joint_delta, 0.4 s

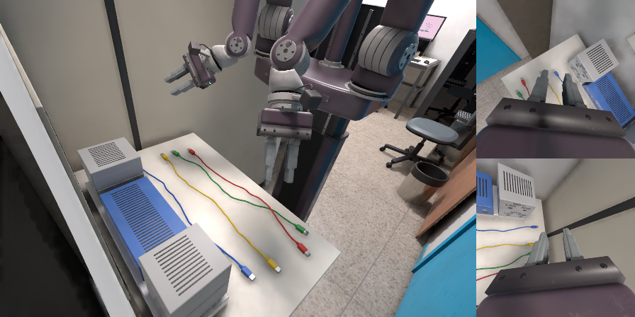R joints -21 7 50 109 72 -49 106, 455 -213 1111, 62 -53 -58, 1 -73 69, 30. L joints -10 2 58 88 110 -31 121, 474 225 1089, 38 42 -82, 75 -66 1, 30. Torso joints 855. Base. Camera 773 397 1377, -57 -54 -61, -74 66 11

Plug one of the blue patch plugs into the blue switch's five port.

R528514478452618569590500 L497504501495501498504500 B500500500
